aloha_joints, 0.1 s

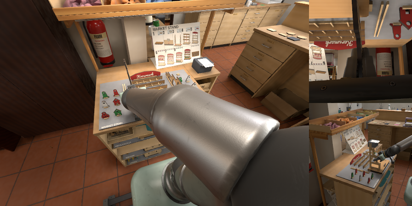R joints 12 -16 35 142 -69 14 87, 437 115 136, 78 -4 -62, 0 100 -7, 6. Torso joints 393. Base. Camera 6 128 550, 62 -18 -76, -28 -96 0
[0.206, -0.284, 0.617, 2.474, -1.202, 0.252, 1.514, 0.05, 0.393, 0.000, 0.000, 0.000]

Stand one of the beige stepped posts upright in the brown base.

[0.245, -0.298, 0.597, 2.500, -1.242, 0.161, 1.565, 0.00, 0.393, 0.000, 0.000, 0.000]
